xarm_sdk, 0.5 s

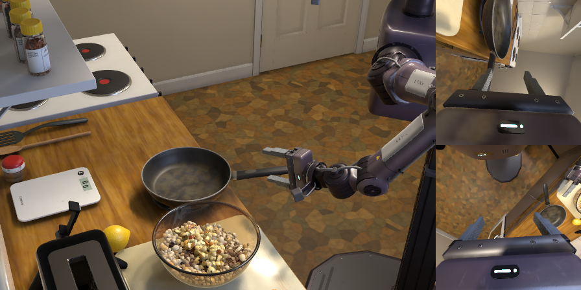R 305 42 491, 0 0 -100, 0 100 0, 110. L 325 378 144, 91 -34 -25, 23 -10 97, 70. Camera 12 1594 1069, 29 -77 -57, -94 -35 0
right.set_servo_cartesian([304.9, 42.3, 490.5, -179.9, -0.1, 179.9])
right.set_gripper_position(850)
left.set_servo_cartesian([324.9, 378.1, 144.3, 104.5, -0.6, 69.6])
left.set_gripper_position(542)

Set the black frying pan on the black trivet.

finish()
